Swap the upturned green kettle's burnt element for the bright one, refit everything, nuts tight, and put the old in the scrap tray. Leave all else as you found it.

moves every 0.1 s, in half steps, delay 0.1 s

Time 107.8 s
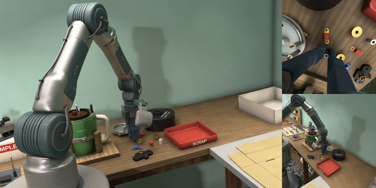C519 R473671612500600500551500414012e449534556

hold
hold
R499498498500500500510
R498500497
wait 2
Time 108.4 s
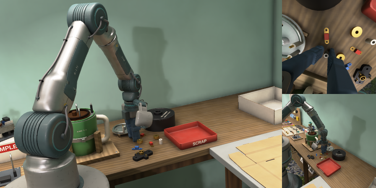C519 R473671611500600500551500414022e449534556

R499494498
R498488497
R500478496
R499470498
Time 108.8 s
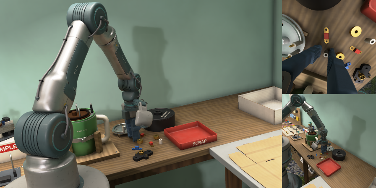C519 R473670611500600500551500414022e448533555

R499462498500502500504
R497450499500508500500
R493432497500520500500
R487406494501534502500
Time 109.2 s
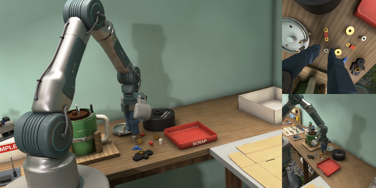C519 R473662611500600500548500412026e447529552

R477384491499548503500
R464370487497564502500
R447372484495576503500
R431378477495584503500
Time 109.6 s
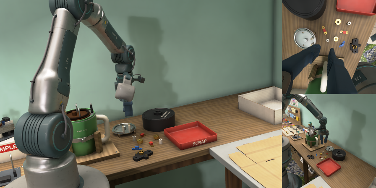C519 R468638609499600500510500401026e440518540

R415390471495588503500
R399404464495592503500
R387422460493590504500
R378442456493586504500
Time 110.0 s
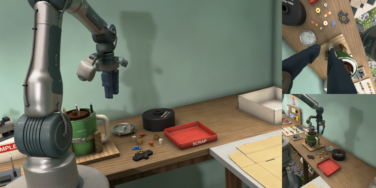C519 R449616603496600499448497414026e429509525

R372464455492578503500
R370486454494568502500
R385508459495554503500
R414530469496538505500
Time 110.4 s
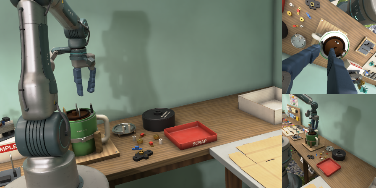C519 R423610594494600498412494453026e420504512

R451538482498522504500
R479534492
R492520495
hold
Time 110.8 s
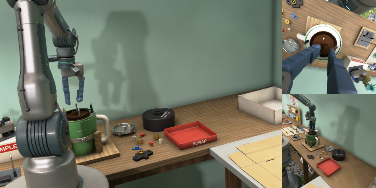C519 R414617591492600497406492466026e418504511

R501500497
hold
hold
R499512498500502500500
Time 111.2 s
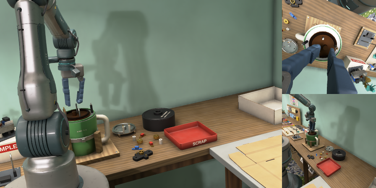C519 R414617591492600497406491466026e418504511

R499524498
R500532500
R502532499
R501530497
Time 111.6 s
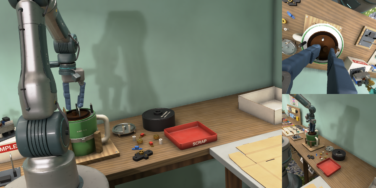C519 R414623591492600497406491467026e418504514

R501526497
R501518497
R503512498
R503506498
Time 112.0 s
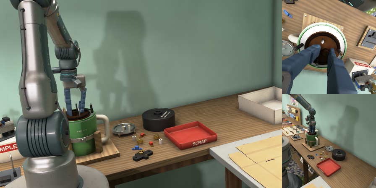C519 R414628591492600497406491467026e418505518

hold
hold
R501498497500500500474
hold
hold
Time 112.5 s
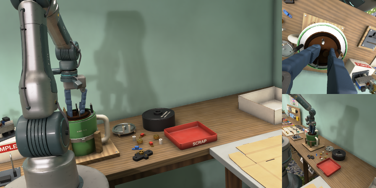C519 R414629591492600497406491467026e418506518

hold
hold
hold
R499488498
R500478500
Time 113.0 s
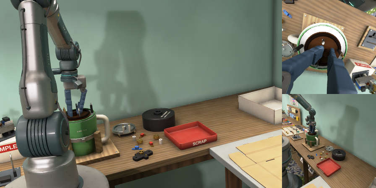C519 R414629591492600497406491467017e418506518

R502466499
R501458497
R501450497
R503448498
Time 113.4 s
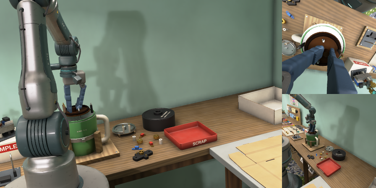C519 R415623591492600497406491467017e418505515

R520446502500498500500
R543450504500494500500
R582464507500488500500
R618482511500484500500
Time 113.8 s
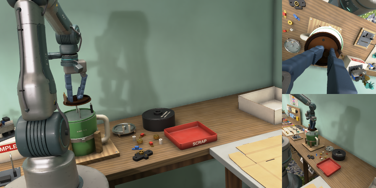C519 R419613591492600497407491465017e419503510

R638500512499482498500
R642512512499478498500
R642522512499474498500
R642530512501472497500
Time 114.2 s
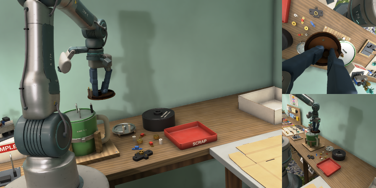C519 R445612594491600496412490453017e426505516

R641536513501470497500
R638540512501468497500
R637546511501468497500
R635550512501468497500
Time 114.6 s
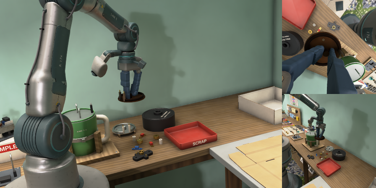C519 R475619597492600494425490435017e439511527

R632554511501470497500
R631560512501472497500
R625568511501474497500
R618576511501474497500
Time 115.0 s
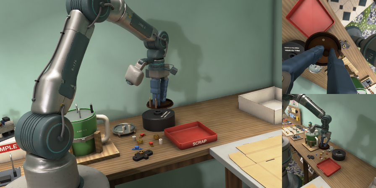C519 R503630600494600492441490420017e456523538

R603586510502478496500
R588592508503482498500
R557582504502488499500
R528566504501492497500
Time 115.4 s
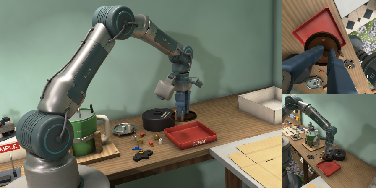C519 R526648602495600492454491412017e472539546

R508542502
R498524501
R496510498
hold
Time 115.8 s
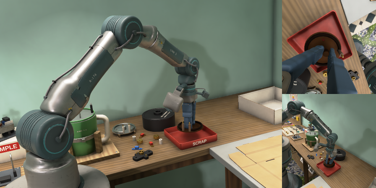C519 R530659603496600492457491410017e476546549

hold
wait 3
R496496500
hold
hold
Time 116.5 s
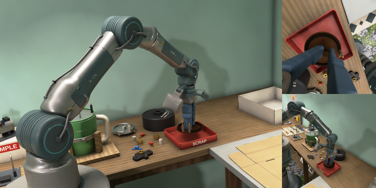C519 R529659603496600492457491410017e476546549

hold
R498508497
R498520497
R498530497
R497530499
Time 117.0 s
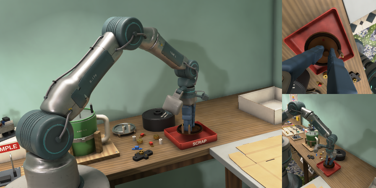C519 R529662603496600492457491410017e476547549

R497528499
R497520499
R499514498
R499510498
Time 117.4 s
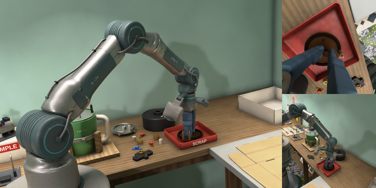C519 R529668603496600492457491410017e478550551

R499504498
hold
hold
hold
R496498498498500501510
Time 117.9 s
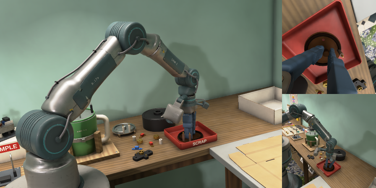C519 R529670603497600493457492410016e478551551

R495498496498500501509
hold
R498496497
R499494498
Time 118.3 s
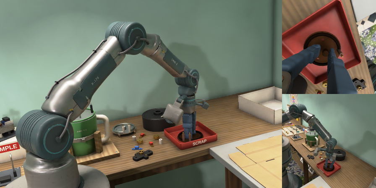C519 R529670603496600492457491410026e478551551

R499482498
R499464498
R498446497
R494438499
